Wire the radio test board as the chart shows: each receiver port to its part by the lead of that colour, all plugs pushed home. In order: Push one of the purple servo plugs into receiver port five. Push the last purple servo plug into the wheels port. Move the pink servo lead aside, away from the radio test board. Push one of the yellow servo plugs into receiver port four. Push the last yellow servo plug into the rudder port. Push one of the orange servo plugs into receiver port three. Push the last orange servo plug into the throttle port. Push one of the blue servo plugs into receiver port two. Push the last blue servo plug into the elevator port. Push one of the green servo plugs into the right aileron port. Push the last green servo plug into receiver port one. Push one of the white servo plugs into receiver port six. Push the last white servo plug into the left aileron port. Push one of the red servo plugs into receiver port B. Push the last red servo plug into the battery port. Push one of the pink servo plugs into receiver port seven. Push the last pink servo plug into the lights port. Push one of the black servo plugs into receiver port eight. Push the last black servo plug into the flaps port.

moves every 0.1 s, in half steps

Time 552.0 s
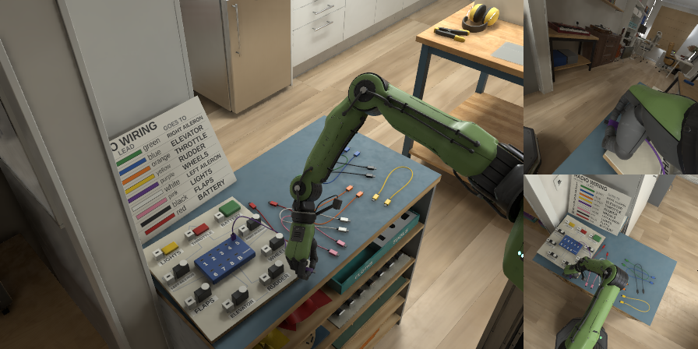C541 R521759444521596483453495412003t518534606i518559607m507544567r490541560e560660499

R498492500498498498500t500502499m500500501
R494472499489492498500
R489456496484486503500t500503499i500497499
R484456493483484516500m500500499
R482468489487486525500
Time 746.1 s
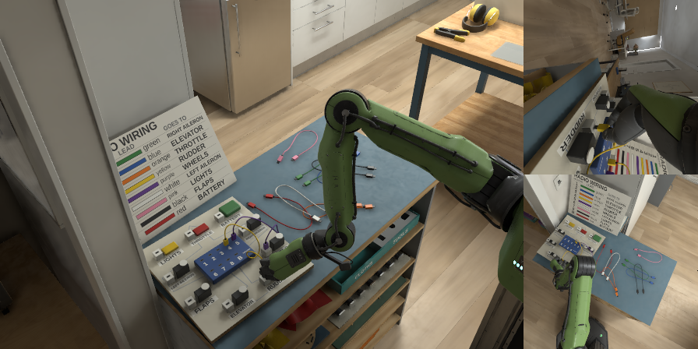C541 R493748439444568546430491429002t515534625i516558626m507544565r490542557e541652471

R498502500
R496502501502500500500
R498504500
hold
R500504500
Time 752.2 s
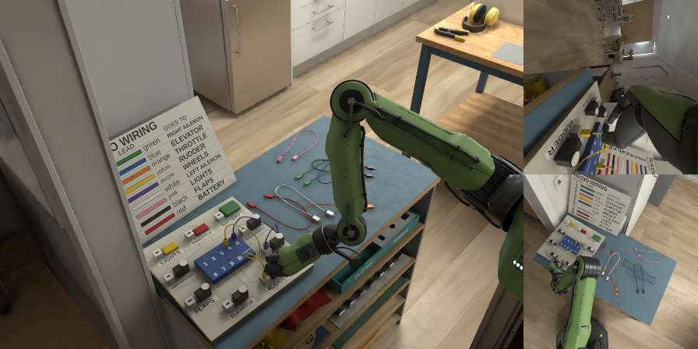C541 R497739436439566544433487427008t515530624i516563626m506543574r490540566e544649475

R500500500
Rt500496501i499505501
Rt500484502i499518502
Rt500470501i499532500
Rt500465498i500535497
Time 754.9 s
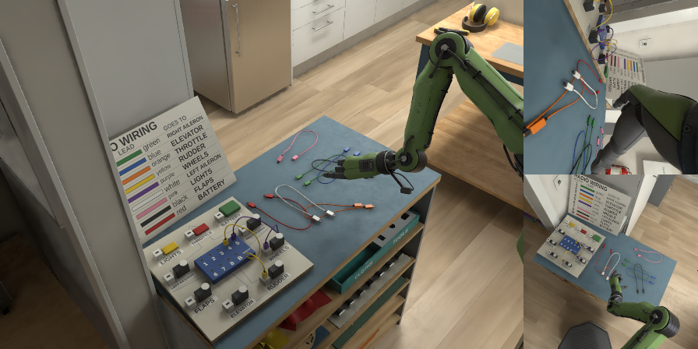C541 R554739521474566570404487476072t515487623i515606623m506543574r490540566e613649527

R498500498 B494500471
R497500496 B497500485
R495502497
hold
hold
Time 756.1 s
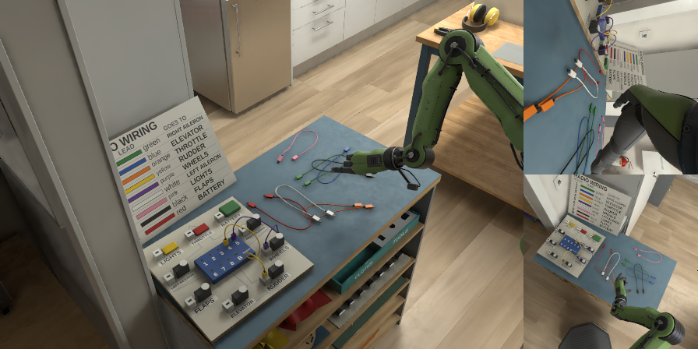C541 R559739525476566572403487480072t515487623i515606623m506543574r490540566e620649529

R504510501487498496500t500506502i499488502
R509520502475496495500t500512501i499481497
R511518504467498500500t500511501i500483496
R509514502467502508500t500511499i501487486
R504510501468506512500t500509496i501489486
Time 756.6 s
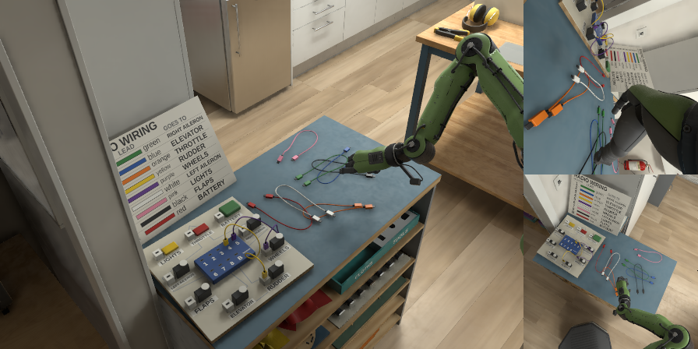C541 R561744525475579557403482482049t515500624i515584619m506543574r490540566e637658538

R504508499469510516500t500511489i501490489
R506508501471514518500t501512484i502490496
R506510501473516519500t501510486i501491499
R505510503475518519500t501510492i501489500
R504510501477522519500t501510497i501495500
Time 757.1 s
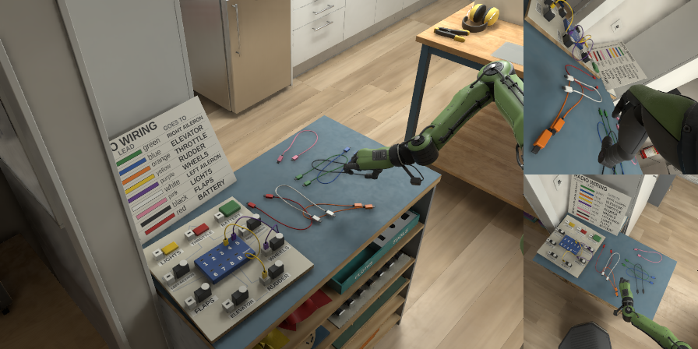C541 R562746525469586540406467498025t516516608i517569608m506543574r490540566e658683542

R504508501479526516500t501512499i500496500
R504510499481528516500i500498500
R504510499482528514500t500504500
R504510499483530509500t500498499i501494498m500500499r500500499
R502508500485532507500t500498500i500499500m500501500r500499500
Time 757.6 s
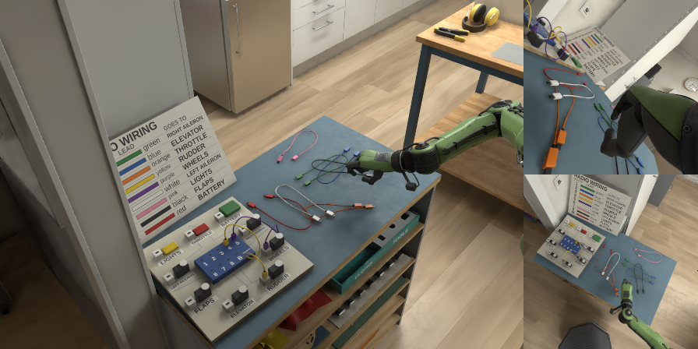C541 R563749525466588532415457530010t517529606i518563608m506543574r490540566e667711536

R502508500484532503500t500501499i500498499r500500499
R502508500484532501500t501508498i501495497m500500498r500500498
R502508502485532499500t500501500i500501500m500500501r500501500
R504508501485534495500t500501501m500500501r500500501
R505508503484532493500
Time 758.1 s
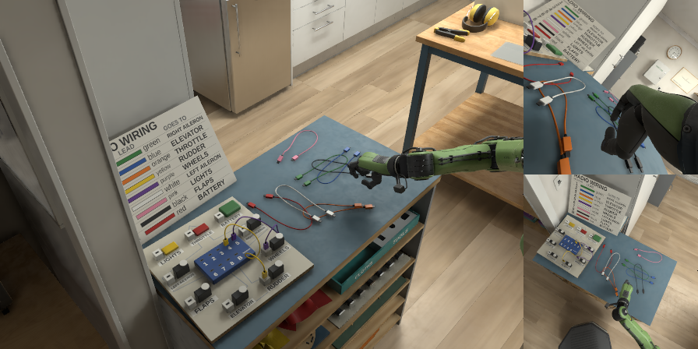C541 R564752524475593528428463559007t517531606i518561607m506544574r490540565e662733523

R504508501484532491500
R504508501484530489500i500501500
R504510501483530487500
R507512503483530487500
R509516502485526487500
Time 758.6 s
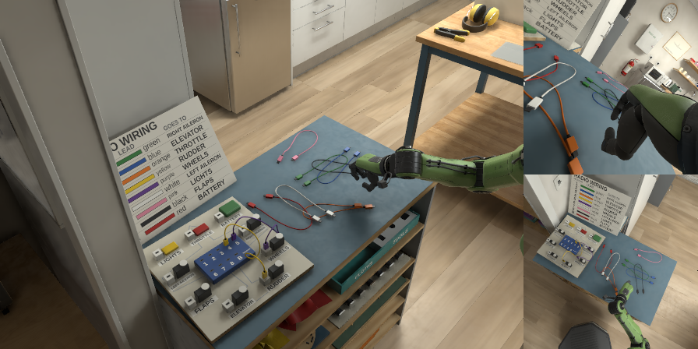C541 R566755524489597519443478579008t517531606i518563607m506544574r490540566e650743513

R510520500488520490500
R508516500493510493500
hold
hold
R500498500500500500500
hold
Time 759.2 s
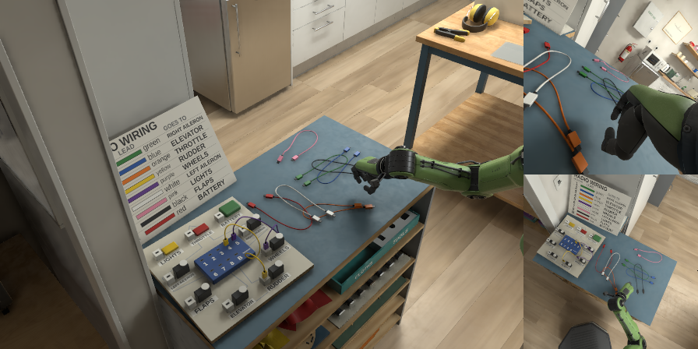C541 R567758524497599513452487587008t517531606i518563607m506544574r490540566e647745511

B498500508
B493500523
B488500541
R500498498 B484499555
B482499566
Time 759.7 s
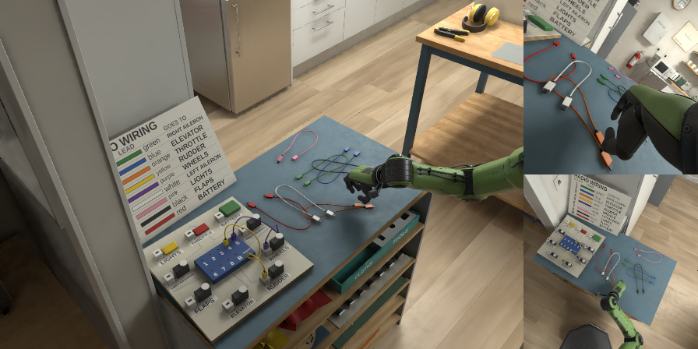C541 R560758510495599512441487580008t517531606i518563607m506544574r490540566e642745508

B480499572
B479499574
B480499572
B482499566
B484499555
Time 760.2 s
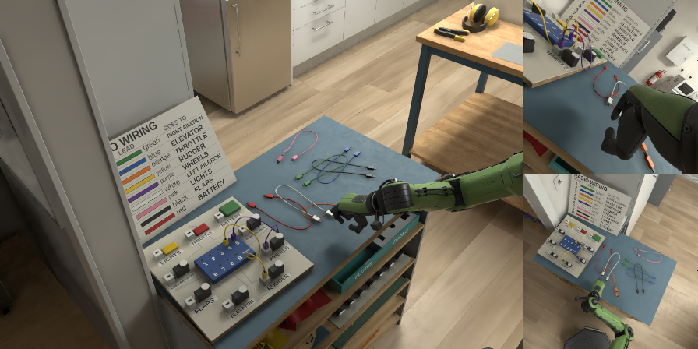C541 R549758480492599511423487563008t517531606i518563607m506544574r490540566e629745499

B488499541
B493500524
hold
R500502500
hold
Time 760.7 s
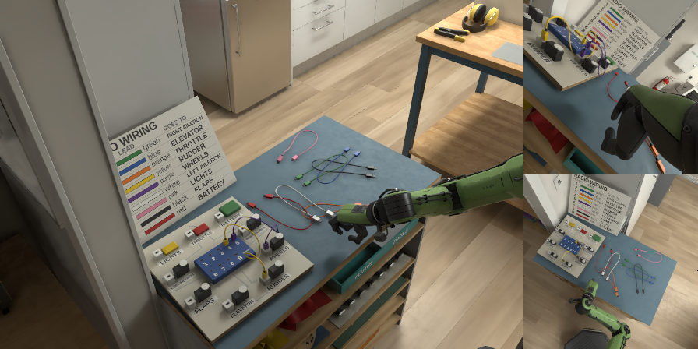C541 R548758473492599510420487558008t517531606i518563607m506544574r490540566e625745495

hold
hold
R500500500
hold
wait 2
R503476507507496505500
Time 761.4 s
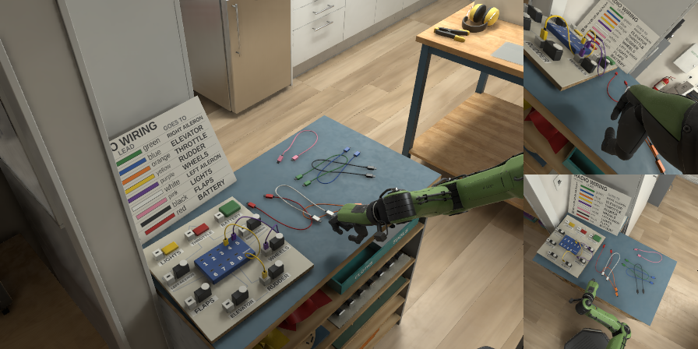C541 R548758473491599510420487558008t517531606i518563607m506544574r490540566e626745495

R505456515514492508500
R506454519519484513500
R505466517519476515500
R507478515523470512500
R507484515524470510500
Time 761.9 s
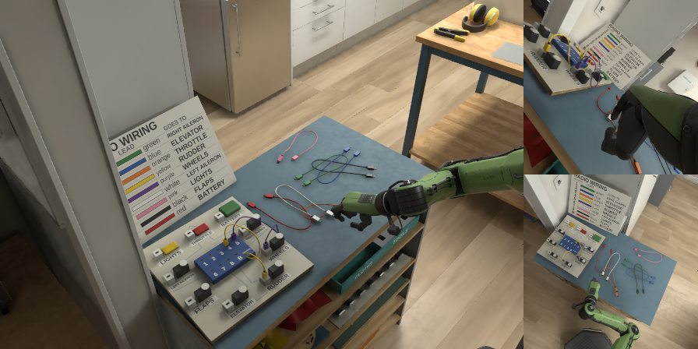C541 R549749478479595523414471541008t517531606i518563607m506544574r490540566e629736507

R507488515524470506500
R509490513525472503500
R508494511525472501500
R504496511526472499500
R500500510526470497500
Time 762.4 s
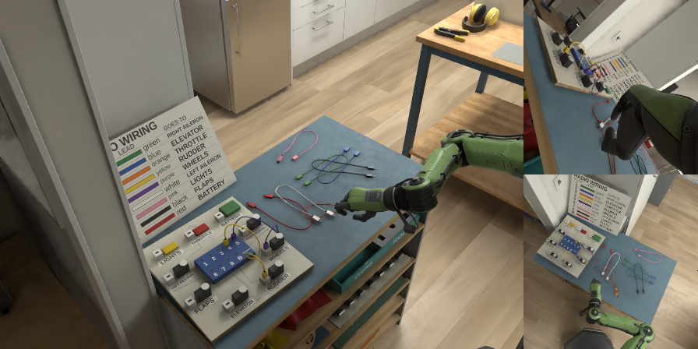C541 R550746482469588537408463510008t517531606i518563607m506544574r490540566e633719522

R497502507524470495500
R493506503522470496500
R488510500521470494500
R483514497519468492500
R478518494515466493500
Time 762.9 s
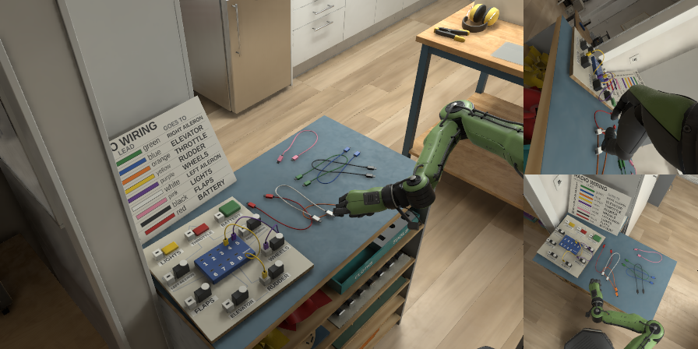C541 R547747484462581544408469478008t517531606i518563607m506544574r490540566e630700528

R474522491511464492500
R469526490504462491500
R467526488500462490500
R469526488496464489500
R473524487493466487500
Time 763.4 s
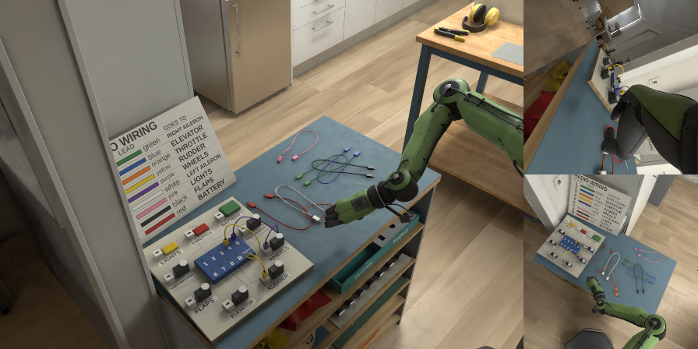C541 R539754481455583534418477448008t517531606i518563607m506544574r490540566e622683528

R477522488489466486500
R480518490487466486500
R485516495485468487500
R489510498485470485500
R496506501484472483500
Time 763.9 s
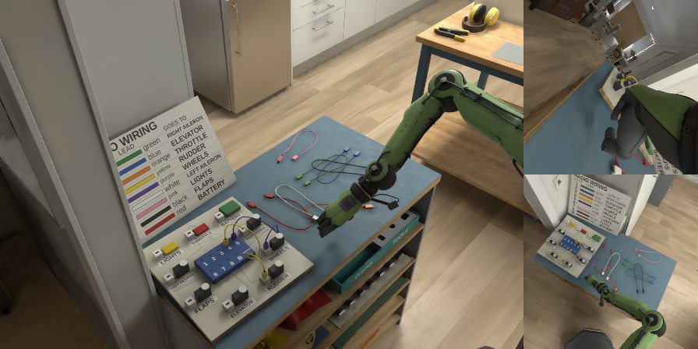C541 R535759478459590512433480428008t517531606i518563607m506544574r490540566e617676526

R500500502484472483500
R507498505482472483500
R512494512482472481500
R516490517484474479500
R518484519486474478500
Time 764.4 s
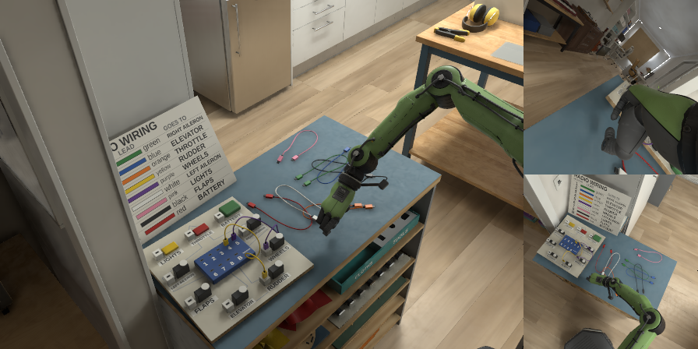C541 R537758480474596490449478417008t517531606i518563607m506544574r490540566e614672524

R524478520486474478500
R530476527487476476500
R533474532489476474500
R534470538491476473500
R535468542494476471500
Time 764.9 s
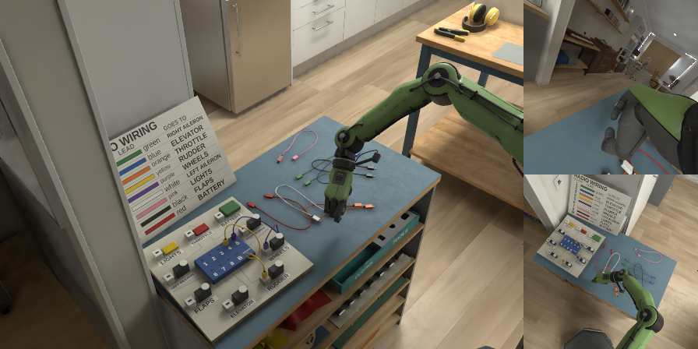C541 R546752487498597477463477410008t517531606i518563607m506544574r490540566e610668521

R533468546500476469500
R530472549506476470500
R524488559514476477500
R519508566516478487500
R520532563509480506500
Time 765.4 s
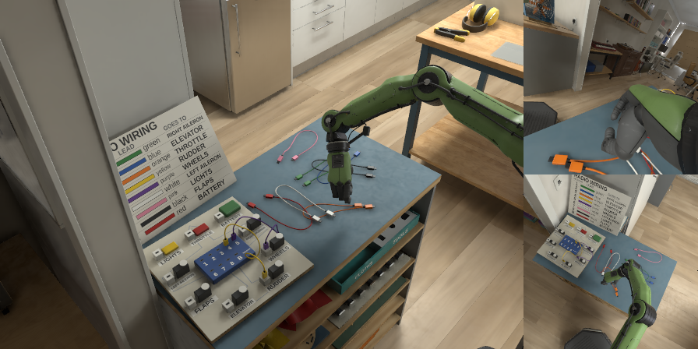C541 R553747500521596483477488403008t517531606i518563607m506544574r490540566e602666515

R527546554500482520500
R528550539496486523500
R523544522499490516500
R512526508
R502510500500498502500
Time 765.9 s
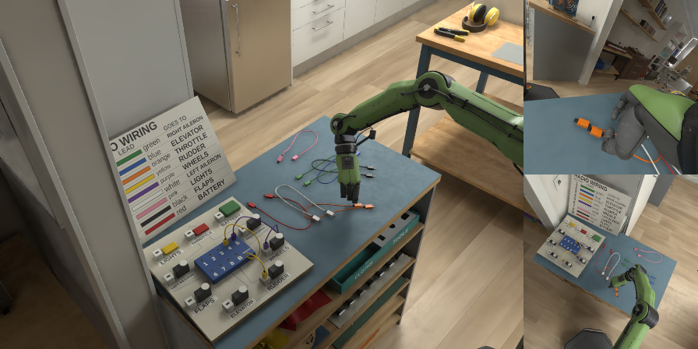C541 R559758510509599486490487401008t517531606i518563607m506544574r490540566e605671518

hold
hold
R506512501504494499500
R510524500508488498500
R512530500510486498500
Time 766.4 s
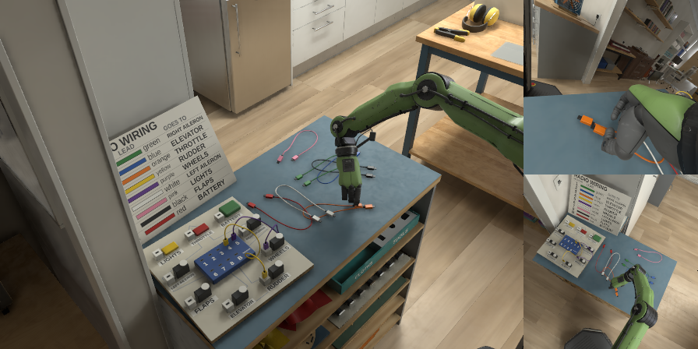C541 R560760510510599490494490401008t517531606i518563607m506544574r490540566e604671517

R510530500508488498500
R506526501506494501500
R502522500507498503500
R502516500
R502512498505502503500
